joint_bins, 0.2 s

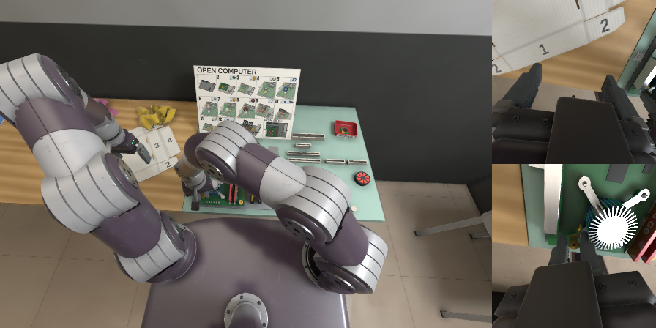R joints -59 45 32 75 0 29 39, 286 183 44, 0 -1 -100, 35 -94 1, 21. L joints 37 23 30 94 0 32 -37, 369 426 152, 1 0 -100, 0 -100 0, 94. Torso joints 805. Base. Camera 7 7 807, 48 2 -88, 5 -100 0

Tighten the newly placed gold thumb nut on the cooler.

128 129 127 127 130 130 40 56 128 128 128 128 128 128 128 255 128 128 128 128
